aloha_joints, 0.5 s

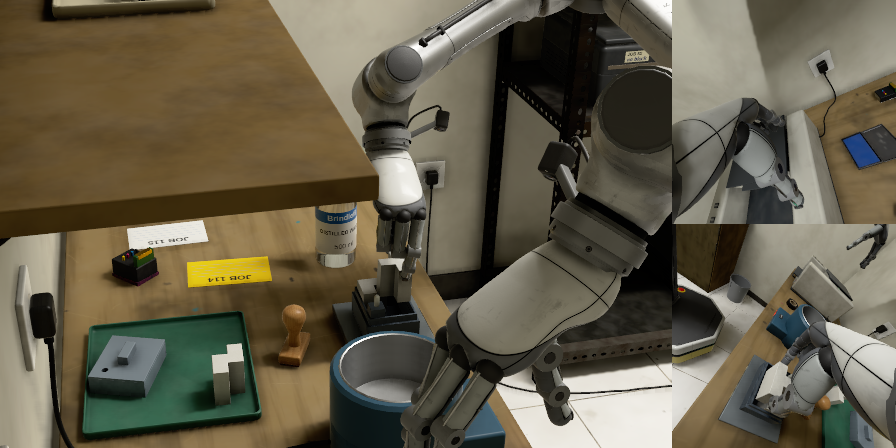R joints 65 118 -84 108 147 -58 -87, 395 -558 113, 5 0 -100, 35 94 2, 35, tips 12 11 134, 17 79 135, 7 47 76, -11 44 68. L joints 102 36 -63 78 -110 90 -118, 673 -27 318, 0 0 -100, -100 0 0, 104, tips 9 10 133, 25 -112 135, 6 -113 135, -11 -113 131. Torso joints 633. Base. Camera 1039 397 773, -44 -77 -47, -87 49 0
[1.772, 0.631, -1.104, 1.361, -1.922, 1.563, -2.065, 1.00, 0.009, 0.010, 0.133, 0.025, -0.112, 0.135, 0.006, -0.113, 0.135, -0.011, -0.113, 0.131, 1.135, 2.053, -1.460, 1.892, 2.568, -1.007, -1.513, 0.34, 0.012, 0.011, 0.134, 0.017, 0.079, 0.135, 0.007, 0.047, 0.076, -0.011, 0.044, 0.068, 0.633, 0.000, 0.000, 0.000]

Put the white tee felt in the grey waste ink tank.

[1.772, 0.631, -1.104, 1.361, -1.922, 1.563, -2.065, 1.00, 0.009, 0.010, 0.133, 0.025, -0.112, 0.135, 0.006, -0.113, 0.135, -0.011, -0.113, 0.131, 1.107, 2.021, -1.495, 1.880, 2.576, -0.955, -1.564, 0.31, 0.012, 0.014, 0.133, 0.017, 0.077, 0.135, 0.007, 0.047, 0.076, -0.011, 0.044, 0.067, 0.633, 0.000, 0.000, 0.000]
